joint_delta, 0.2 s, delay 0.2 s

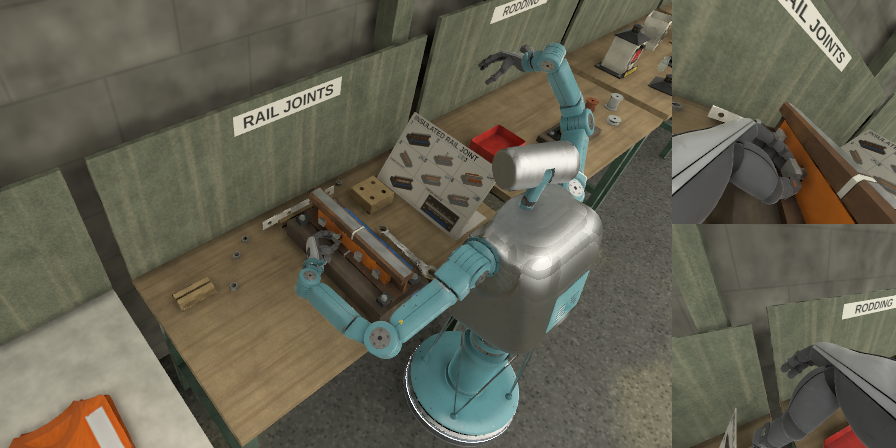R joints 127 62 -59 96 79 -93 87, 549 -332 481, 45 54 -71, 77 -64 0, 83, tips 15 -2 124, 24 96 125, 6 96 125. L joints 11 60 3 87 137 -57 -1, 502 354 114, 0 -97 -24, -100 0 0, 21, tips 15 -30 124, 23 -65 125, 6 -65 125. Torso joints 212. Base. Camera -235 1094 1329, 48 -48 -74, -64 -76 8

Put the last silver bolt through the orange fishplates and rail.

R500500500500500500499500t500500500m500500500 L495498498520494517509485t503480494i499512496m500508497 B500500500
